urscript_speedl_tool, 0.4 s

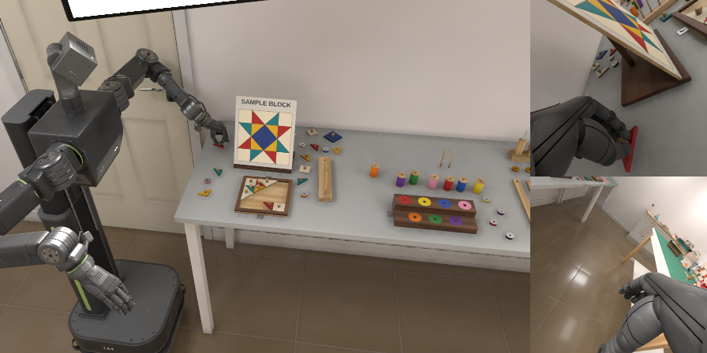R -389 980 679, 0 100 0, 93 0 -35, 81, tips 13 -10 103, 18 89 104, 3 90 105, -11 90 102, -24 88 86. L -205 1158 1586, 0 100 0, -96 0 -28, 4, tips 13 -30 104, 20 -44 104, 5 -49 106, -8 -34 52, -18 -34 46. Base. Camera 1200, -1 65 76, 100 1 0

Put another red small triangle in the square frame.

speedl(in_tool([0.000, -0.001, 0.000, 0.00, 0.00, 0.00]), a=5) # right
rq_move(0) # right
set_thumb([0.000, 0.000, 0.000]) # right
set_index([0.000, 0.000, 0.000]) # right
set_middle([0.000, 0.000, 0.000]) # right
set_ring([0.000, 0.000, 0.000]) # right
set_little([0.000, 0.000, 0.000]) # right
speedl(in_tool([0.101, 0.034, -0.077, 0.00, 0.00, 0.56]), a=5) # left
rq_move(255) # left
set_thumb([0.000, 0.000, 0.000]) # left
set_index([0.000, 0.000, 0.000]) # left
set_middle([-0.002, 0.003, 0.000]) # left
set_ring([-0.002, 0.000, -0.002]) # left
set_little([0.000, 0.000, 0.000]) # left
set_base([0.000, 0.000, 0.000])
